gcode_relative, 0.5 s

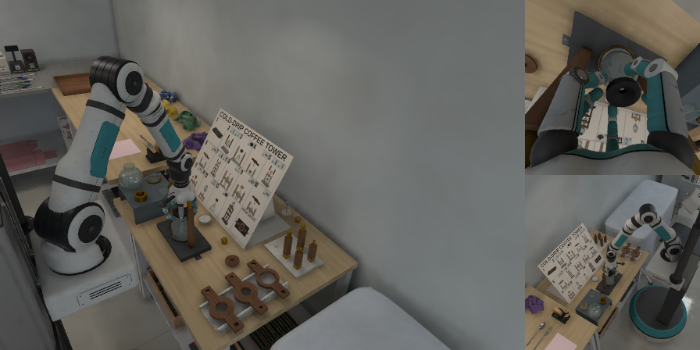R 438 250 137, 1 5 -100, 48 88 5, 71, tips 0 -24 147, 39 -12 147, 36 49 147, -26 36 147, -23 -8 147. Base. Camera 35 -762 1012, 51 67 -54, 82 -57 6

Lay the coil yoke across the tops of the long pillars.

G91 G1 X-0.3 Y-0.3 Z62.0 A0.0 B0.0 C0.0 S71.2
M100 (middle) 0.2 0.0 -1.0
